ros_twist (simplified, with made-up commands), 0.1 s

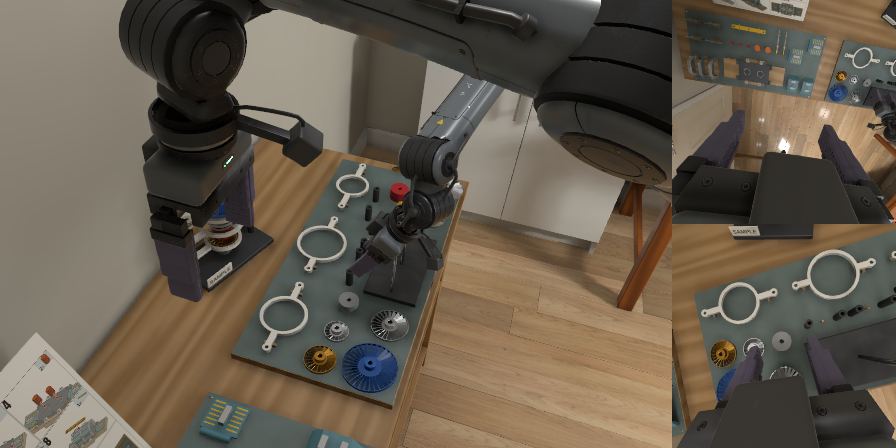R 520 -97 168, 51 -5 -86, -9 -100 0, 58. L 541 374 625, 0 0 -100, 0 -100 0, 94. Base. Camera 300 728 1042, 24 -70 -68, -94 -35 3

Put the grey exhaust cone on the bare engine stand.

right_twist: {linear: {x: 0.053, y: 0.024, z: -0.181}, angular: {x: -0.08, y: -0.55, z: -0.08}}
right_gripper: {position: 0.058}
left_twist: {linear: {x: 0.000, y: 0.000, z: 0.000}, angular: {x: 0.00, y: 0.00, z: 0.00}}
left_gripper: {position: 0.094}
cmd_vel: {linear: {x: 0.000, y: 0.000}, angular: {z: 0.00}}
